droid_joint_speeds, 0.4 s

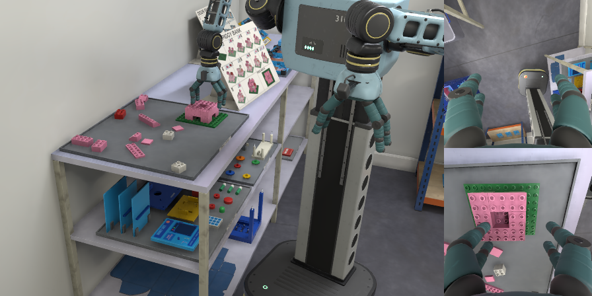R joints 40 142 -114 138 76 -22 -108, 57 -458 90, 4 1 -100, -22 98 0, 87, tips 19 -51 131, 19 52 131, -19 52 131, -19 -52 131. L joints 106 48 -94 91 -79 98 -47, 505 236 328, 0 0 -100, 0 -100 0, 112, tips 19 66 131, 19 -66 131, -19 -66 131, -19 66 131. Torso joints 758. Base. Camera 1358 523 728, -73 -51 -45, -58 81 2

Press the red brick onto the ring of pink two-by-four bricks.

[-0.16, -0.07, 0.21, -0.20, 0.66, 0.14, 0.07, 0.51, 0.000, 0.033, 0.000, 0.000, -0.031, 0.000, 0.000, -0.031, 0.000, 0.000, 0.031, 0.000, 0.00, 0.00, 0.00, 0.01, 0.00, 0.00, 0.00, 0.00, 0.000, 0.000, 0.000, 0.000, 0.000, 0.000, 0.000, 0.000, 0.000, 0.000, 0.000, 0.000, 0.002, 0.000, 0.000, 0.000]
